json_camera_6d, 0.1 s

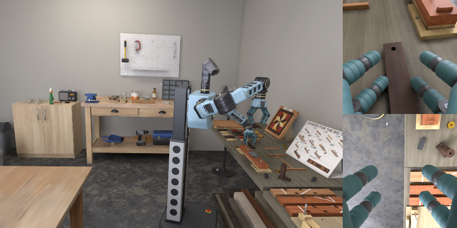R 498 41 1377, -4 98 21, 100 2 7, 50, tips 19 -33 131, 19 33 131, -19 33 131, -19 -33 131. L 662 239 1988, -11 67 -74, -99 -7 9, 45, tips 19 30 131, 19 -30 131, -19 -23 133, -19 22 133. Base. Camera 660, 4 -98 -21
{"right": {"position": [0.498, 0.041, 1.377], "rotation": [-0.067, -0.212, 0.975, 0.997, 0.022, 0.073], "gripper": 0.050, "thumb": [0.019, -0.033, 0.131], "index": [0.019, 0.033, 0.131], "middle": [-0.019, 0.033, 0.131], "ring": [-0.019, -0.033, 0.131]}, "left": {"position": [0.662, 0.239, 1.988], "rotation": [-0.009, -0.742, -0.670, -0.993, -0.070, 0.091], "gripper": 0.045, "thumb": [0.019, 0.030, 0.131], "index": [0.019, -0.030, 0.131], "middle": [-0.019, -0.023, 0.133], "ring": [-0.019, 0.022, 0.133]}, "base": [0.000, 0.000, 0.000]}

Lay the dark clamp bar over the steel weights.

{"right": {"position": [0.498, 0.041, 1.378], "rotation": [-0.067, -0.212, 0.975, 0.997, 0.022, 0.073], "gripper": 0.050, "thumb": [0.019, -0.033, 0.131], "index": [0.019, 0.033, 0.131], "middle": [-0.019, 0.033, 0.131], "ring": [-0.019, -0.033, 0.131]}, "left": {"position": [0.662, 0.244, 1.989], "rotation": [-0.008, -0.742, -0.670, -0.993, -0.070, 0.090], "gripper": 0.045, "thumb": [0.019, 0.030, 0.131], "index": [0.019, -0.030, 0.131], "middle": [-0.019, -0.012, 0.131], "ring": [-0.019, 0.011, 0.131]}, "base": [0.000, 0.000, 0.000]}
